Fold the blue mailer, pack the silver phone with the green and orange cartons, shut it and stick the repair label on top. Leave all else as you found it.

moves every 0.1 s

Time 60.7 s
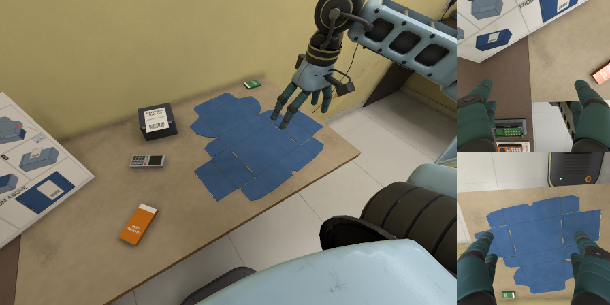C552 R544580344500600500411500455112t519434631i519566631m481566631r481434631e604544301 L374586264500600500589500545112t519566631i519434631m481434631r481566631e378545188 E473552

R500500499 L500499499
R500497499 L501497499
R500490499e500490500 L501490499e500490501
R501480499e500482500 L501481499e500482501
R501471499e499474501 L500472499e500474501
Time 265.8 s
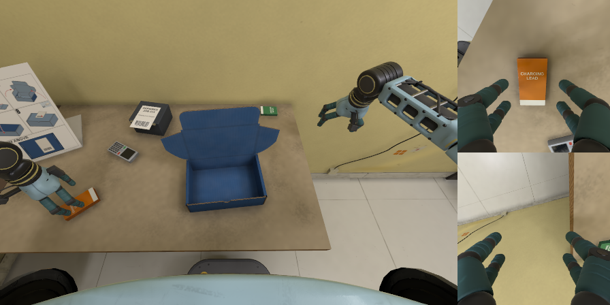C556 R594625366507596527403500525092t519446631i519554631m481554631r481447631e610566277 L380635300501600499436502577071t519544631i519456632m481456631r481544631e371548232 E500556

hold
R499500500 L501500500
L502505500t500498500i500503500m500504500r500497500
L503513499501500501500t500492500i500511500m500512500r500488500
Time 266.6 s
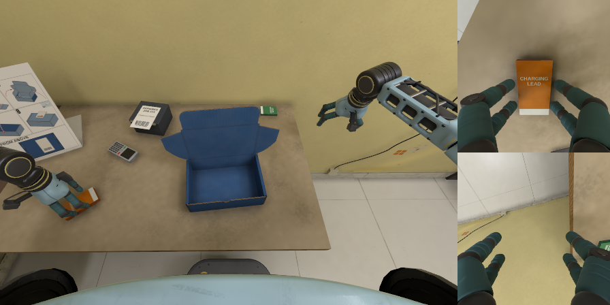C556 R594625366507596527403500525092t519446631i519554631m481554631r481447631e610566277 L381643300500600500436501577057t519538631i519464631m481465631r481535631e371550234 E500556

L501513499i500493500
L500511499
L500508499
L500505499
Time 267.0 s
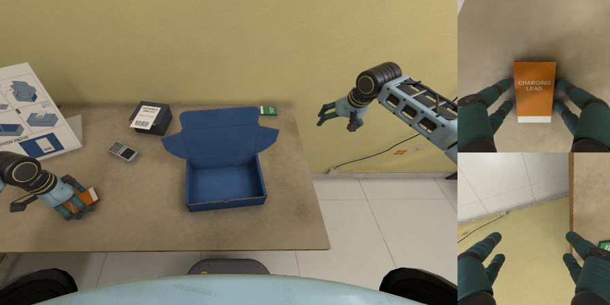C556 R594625366507596527403500525092t519446631i519554631m481554631r481447631e610566277 L381647300500600500436500577066t519541631i519459631m481459631r481541631e371551236 E500556

hold
hold
Lt500488500i500512500m500512500r500488500
hold
Lt500488500m500512500r500488500
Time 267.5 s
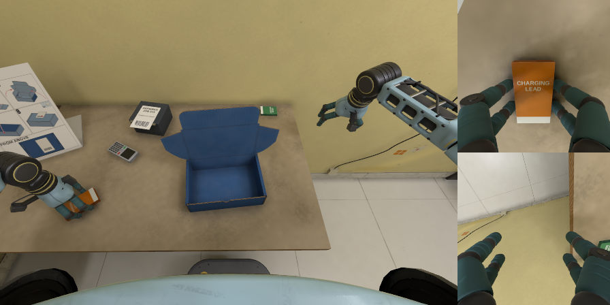C556 R594625366507596527403500525092t519446631i519554631m481554631r481447631e610566277 L381647300500600500436500577051t519533631i519465631m481466631r481533632e371551236 E500556

Lt500498499i500504499m500504499r500496499
Lt500493498i500513497m500514497r500487497
Lt500487497i500523495m500524494r500477494
Lt500485496i500524494m500526493r500475493
hold
L500498499t500486497
L500495499
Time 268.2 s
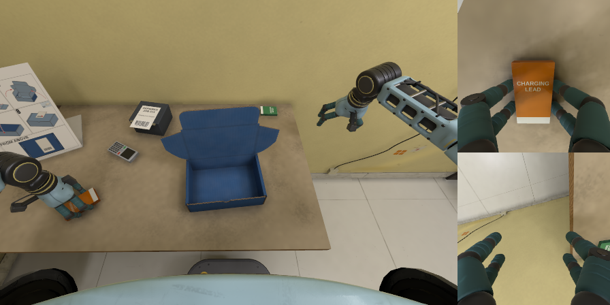C556 R594625366507596527403500525092t519446631i519554631m481554631r481447631e610566277 L381647300500600500436500577047t519531630i519467631m481468631r481531631e371551236 E500556

L500488499
L501481499
L500474499
L501469499e500496488
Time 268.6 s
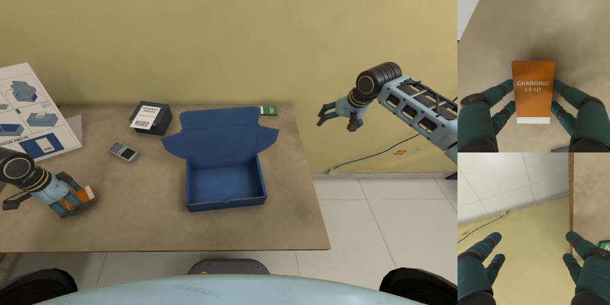C556 R594625366507596527403500525092t519446631i519554631m481554631r481447631e610566277 L381641300500600500436500577047t519531630i519467631m481468631r481531631e371549234 E500556

L500472499e500497489
L501481499e500500493
L500491499
hold
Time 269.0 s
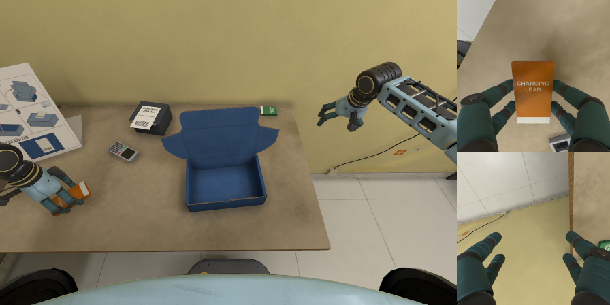C556 R594625366507596527403500525092t519446631i519554631m481554631r481447631e610566277 L381635300500600500436500577047t519531630i519467631m481468631r481531631e371549230 E500556

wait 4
L501499500
hold
hold
hold
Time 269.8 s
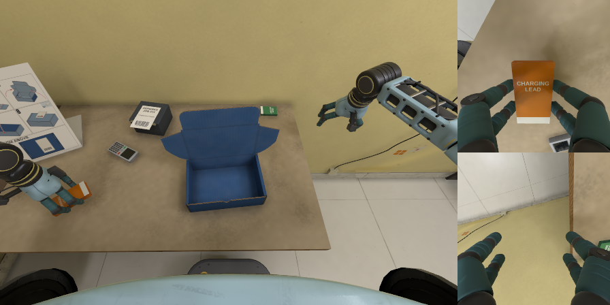C556 R594625366507596527403500525092t519446631i519554631m481554631r481447631e610566277 L381635300500600500436500577047t519531630i519467631m481468631r481531631e371549230 E500556

L507475498
L516453496500499500500
L537449492500492500500
L557464488500483500500
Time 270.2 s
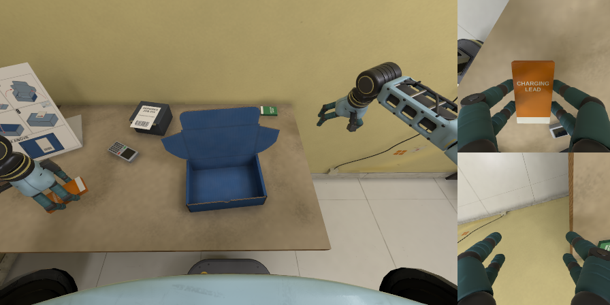C556 R594625366507596527403500525092t519446631i519554631m481554631r481447631e610566277 L386624299500600501434499575047t519531630i519467631m481468631r481531631e372547227 E500556

L572482485499477500500
L579493486499474499500
L581498490499473499500
L582501496499472499500
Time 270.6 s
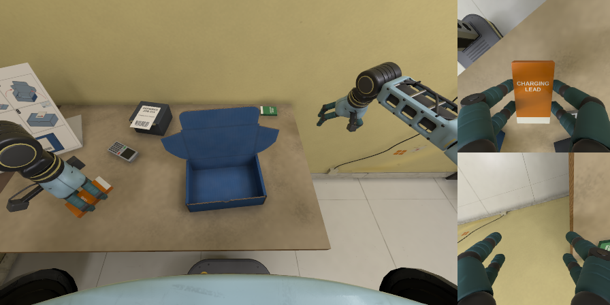C556 R594625366507596527403500525092t519446631i519554631m481554631r481447631e610566277 L410619296499600501416499555047t519531630i519467631m481468631r481531631e371548232 E500556

L582500502500472499500
L583499507500472499500e513524579
L582499513500473499500e524523586
L581499518500473499500e535521588
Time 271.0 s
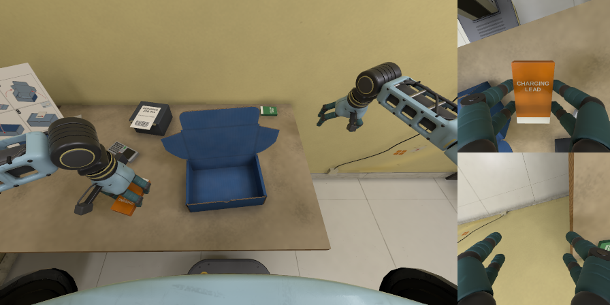C556 R594625366507596527403500525092t519446631i519554631m481554631r481447631e610566277 L437620298499600500403499525047t519531630i519467631m481468631r481531631e374556256 E500556

L580499522500473499500e545520584
L580499524500474499500e554519577
L580499525501479499500e562516569
L579501526501485499500e566513559
